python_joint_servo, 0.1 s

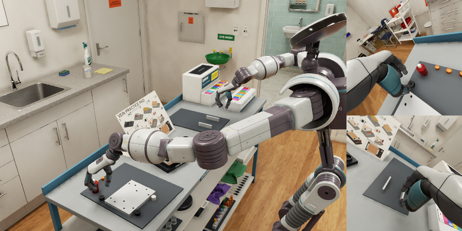R joints 97 71 -94 128 -135 67 -109, 599 -280 164, 0 1 -100, 100 -5 0, 24, tips 21 35 153, 30 80 155, 6 80 154. L joints 89 62 -86 67 53 -59 67, 804 692 98, 0 0 -100, -65 -76 0, 36, tips 21 -30 153, 34 -86 154, 9 -87 154. Torso joints 530. Base. Camera -115 1495 1023, 48 -76 -44, -85 -52 -3
right.servo_j([1.693, 1.234, -1.646, 2.242, -2.348, 1.161, -1.900])
right.gripper.move(0.024)
right.move_thumb(0.021, 0.035, 0.153)
right.move_index(0.030, 0.080, 0.155)
right.move_middle(0.006, 0.080, 0.154)
left.servo_j([1.557, 1.088, -1.496, 1.169, 0.921, -1.033, 1.171])
left.gripper.move(0.036)
left.move_thumb(0.021, -0.030, 0.153)
left.move_index(0.034, -0.086, 0.154)
left.move_middle(0.009, -0.087, 0.154)
torso.move(0.530)
base.move(0.000, 0.000, 0.000)

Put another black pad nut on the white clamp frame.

right.servo_j([1.692, 1.234, -1.647, 2.241, -2.348, 1.160, -1.900])
right.gripper.move(0.025)
left.servo_j([1.536, 1.033, -1.500, 1.110, 0.869, -1.111, 1.335])
left.gripper.move(0.037)
left.move_thumb(0.022, -0.030, 0.153)
